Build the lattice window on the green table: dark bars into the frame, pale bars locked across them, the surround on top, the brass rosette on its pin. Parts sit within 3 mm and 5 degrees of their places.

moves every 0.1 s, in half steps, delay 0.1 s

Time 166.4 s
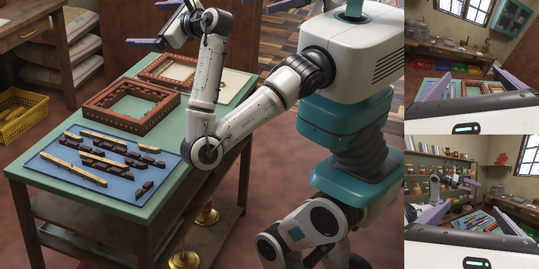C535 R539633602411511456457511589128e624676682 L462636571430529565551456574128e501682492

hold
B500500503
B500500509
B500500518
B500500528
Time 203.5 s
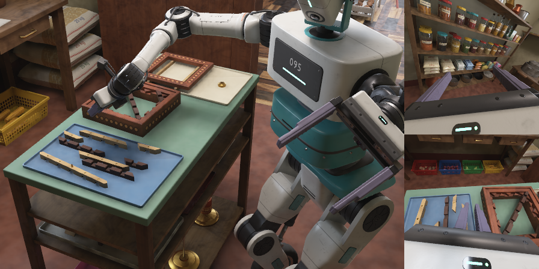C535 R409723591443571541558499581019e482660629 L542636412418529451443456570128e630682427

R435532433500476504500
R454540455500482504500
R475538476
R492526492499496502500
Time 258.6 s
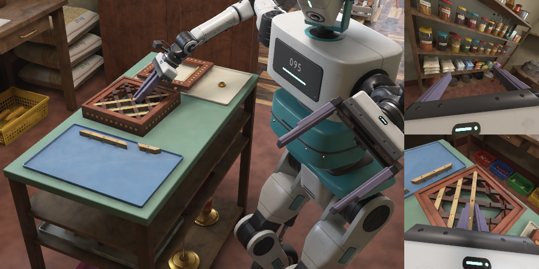C535 R445735639435573481472500596023e553659681 L543636412418529451443456570128e630682427

R500490500
R500482500
R502470501
R501458498
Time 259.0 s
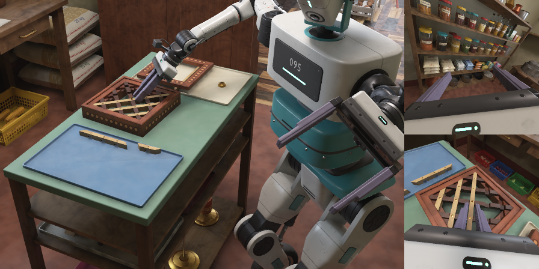C535 R445732639435573481472500596020e555658682 L542636412418529451443456570128e630682427

R493458480500506500500
R485466459498516499500
R476476438500526500500
R471486420500532500500
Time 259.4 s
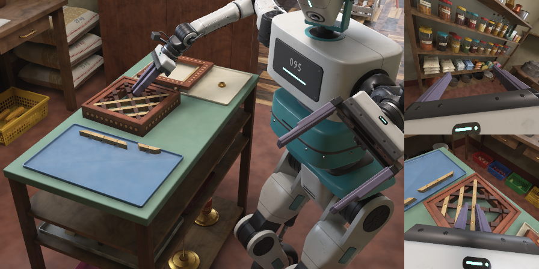C535 R443724633434573486480501598020e548659681 L543636412418529451443456570128e630682427

R468492412500534500500
R469494413500536500500
R470496416499536502500
R471500414500536500500
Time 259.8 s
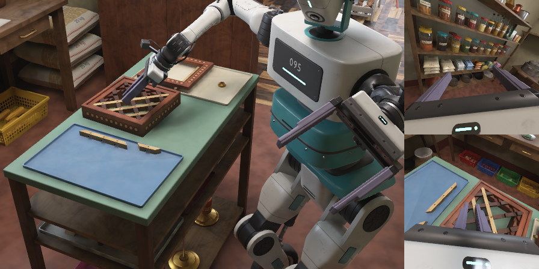C535 R436722614432573504506500600020e517654671 L542636412418529451443456570128e630682427

R470508411500536500500
R473512410500534500500
R476522418500532500500
R480534429498528499500
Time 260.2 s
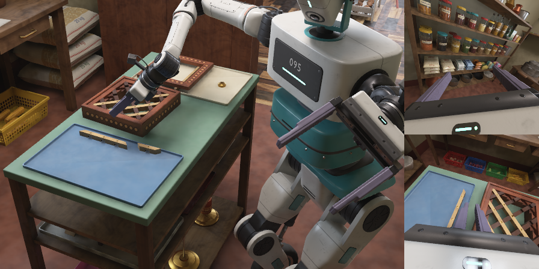C535 R430724595435573522532500595020e490648645 L542636412418530451443456569128e630682427

R488538451498516499500
R495532476500506500500
R499520493499502502500
R499508497
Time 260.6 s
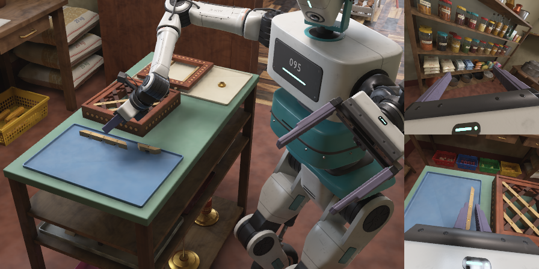C535 R427731587438573529543500590020e484651634 L542636412418529451443456570128e630682427

hold
hold
R500510500501500498504
R502522501
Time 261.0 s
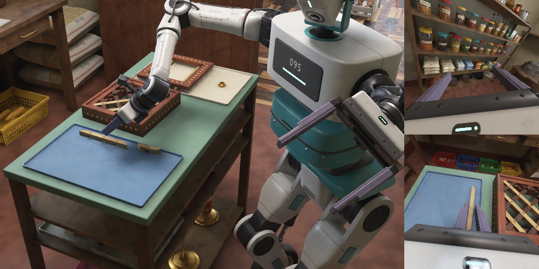C535 R427732586438573529543500590020e484652633 L543636412418529451443456570128e630682427

R502532501
R500534500
R500528500
R501520498
